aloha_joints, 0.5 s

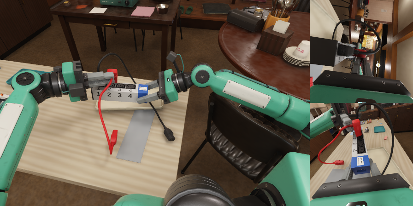R joints 70 -19 -74 69 92 -41 149, 443 448 109, -21 90 -39, 97 23 1, 45. L joints 126 117 -113 104 156 -71 14, 405 529 196, 53 -84 -10, 2 -10 99, 9. Torso joints 481. Camera -14 297 552, 69 16 -71, 22 -98 0
[2.197, 2.040, -1.967, 1.824, 2.731, -1.236, 0.239, 0.08, 1.216, -0.338, -1.292, 1.208, 1.607, -0.718, 2.594, 0.41, 0.481]

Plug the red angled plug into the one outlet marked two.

[2.206, 2.010, -2.002, 1.756, 2.765, -1.314, 0.196, 0.00, 1.211, -0.337, -1.289, 1.210, 1.609, -0.713, 2.588, 0.32, 0.481]
